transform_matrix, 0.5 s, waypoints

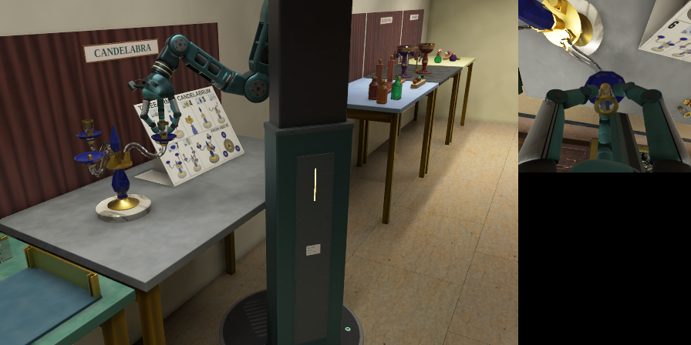R 72 391 250, 0 1 -100, 38 -93 -1, 29, tips 0 -20 151, 20 11 152, -22 13 152. Base. Camera -1264 519 587, 89 -29 -35, -31 -95 -2
matrix: 0.925 0.380 0.002 0.072 0.380 -0.925 0.013 0.391 0.006 -0.011 -1.000 0.250; gripper: 0.029; thumb: 0.000 -0.020 0.151; index: 0.020 0.011 0.152; middle: -0.022 0.013 0.152
base: 0.000 0.000 0.000

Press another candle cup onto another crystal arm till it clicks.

matrix: 0.944 0.331 -0.002 0.096 0.331 -0.944 0.005 0.362 0.000 -0.005 -1.000 0.294; gripper: 0.052; thumb: 0.000 -0.033 0.152; index: 0.029 0.017 0.152; middle: -0.032 0.018 0.152
